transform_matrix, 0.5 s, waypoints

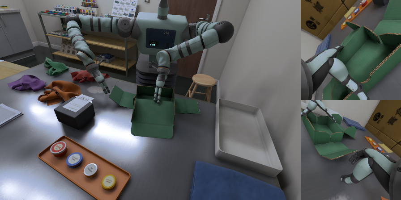R 446 -278 52, -12 31 -94, 89 45 3, 49, tips 12 8 104, 18 70 105, 4 69 105. L 460 9 52, -4 0 -100, -100 6 4, 81, tips 14 32 89, 24 -124 77, 5 -133 80. Base. Camera 1133 -25 509, -80 -1 -59, -6 100 7
right matrix: -0.437 0.891 -0.123 0.446 0.835 0.452 0.314 -0.278 0.335 0.035 -0.942 0.052; gripper: 0.049; thumb: 0.012 0.008 0.104; index: 0.018 0.070 0.105; middle: 0.004 0.069 0.105
left matrix: -0.062 -0.997 -0.039 0.460 -0.998 0.062 -0.003 0.009 0.005 0.039 -0.999 0.052; gripper: 0.081; thumb: 0.014 0.032 0.089; index: 0.024 -0.124 0.077; middle: 0.005 -0.133 0.080
base: 0.000 0.000 0.000

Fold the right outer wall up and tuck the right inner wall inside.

right matrix: -0.406 0.907 -0.113 0.447 0.849 0.420 0.321 -0.274 0.339 0.035 -0.940 0.035
left matrix: -0.074 -0.993 -0.090 0.456 -0.997 0.073 0.008 0.009 -0.002 0.090 -0.996 0.041; gripper: 0.080; thumb: 0.013 0.032 0.089; index: 0.026 -0.112 0.090; middle: 0.009 -0.120 0.094
